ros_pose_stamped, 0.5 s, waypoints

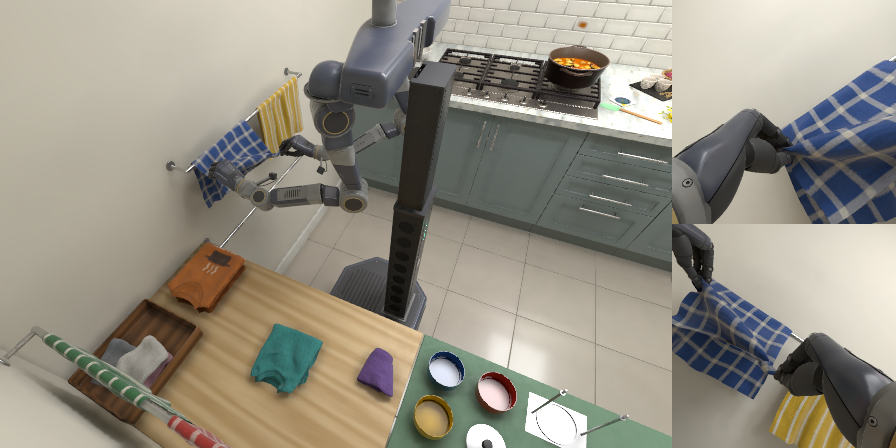R 459 -22 1054, 86 19 -47, 45 10 89, 0, tips 11 47 122, 20 44 123, 3 54 128, -13 47 122, -28 49 109. L 545 248 1135, 88 -15 -46, -45 8 -89, 0, tips 14 -39 125, 22 -52 126, 3 -50 126, -13 -46 122, -28 -49 110. Base. Camera -296 891 1899, 33 -57 -75, -89 -44 -6
right_pose: {position: {x: 0.4592, y: -0.0223, z: 1.0536}, orientation: {x: 0.537, y: 0.666, z: 0.403, w: 0.324}}
right_gripper: {position: 0.0000}
right_thumb: {thumb_x: 0.0110, thumb_y: 0.0473, thumb_z: 0.1222}
right_index: {index_x: 0.0205, index_y: 0.0442, index_z: 0.1235}
right_middle: {middle_x: 0.0028, middle_y: 0.0538, middle_z: 0.1282}
right_ring: {ring_x: -0.0127, ring_y: 0.0472, ring_z: 0.1219}
right_little: {little_x: -0.0279, little_y: 0.0495, little_z: 0.1095}
left_pose: {position: {x: 0.5453, y: 0.2483, z: 1.1351}, orientation: {x: -0.552, y: 0.652, z: -0.396, w: 0.336}}
left_gripper: {position: 0.0000}
left_thumb: {thumb_x: 0.0141, thumb_y: -0.0391, thumb_z: 0.1251}
left_index: {index_x: 0.0217, index_y: -0.0519, index_z: 0.1261}
left_middle: {middle_x: 0.0034, middle_y: -0.0495, middle_z: 0.1258}
left_ring: {ring_x: -0.0127, ring_y: -0.0465, ring_z: 0.1220}
left_little: {little_x: -0.0276, little_y: -0.0489, little_z: 0.1095}
base: {forward: 0.0000, left: 0.0000, turn_left: 0.000}

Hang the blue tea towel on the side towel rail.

right_pose: {position: {x: 0.4871, y: -0.0205, z: 1.0295}, orientation: {x: 0.541, y: 0.673, z: 0.393, w: 0.318}}
right_thumb: {thumb_x: 0.0165, thumb_y: 0.0556, thumb_z: 0.1192}
right_index: {index_x: 0.0198, index_y: 0.0402, index_z: 0.1216}
right_middle: {middle_x: 0.0041, middle_y: 0.0443, middle_z: 0.1229}
right_ring: {ring_x: -0.0127, ring_y: 0.0476, ring_z: 0.1219}
right_little: {little_x: -0.0278, little_y: 0.0495, little_z: 0.1095}
left_pose: {position: {x: 0.5485, y: 0.2482, z: 1.1283}, orientation: {x: -0.556, y: 0.657, z: -0.388, w: 0.328}}
left_thumb: {thumb_x: 0.0190, thumb_y: -0.0710, thumb_z: 0.1099}
left_index: {index_x: 0.0191, index_y: -0.0324, index_z: 0.1170}
left_middle: {middle_x: 0.0047, middle_y: -0.0402, middle_z: 0.1209}
left_ring: {ring_x: -0.0127, ring_y: -0.0464, ring_z: 0.1221}
left_little: {little_x: -0.0276, little_y: -0.0497, little_z: 0.1095}
base: {forward: 0.0001, left: 0.0000, turn_left: 0.000}
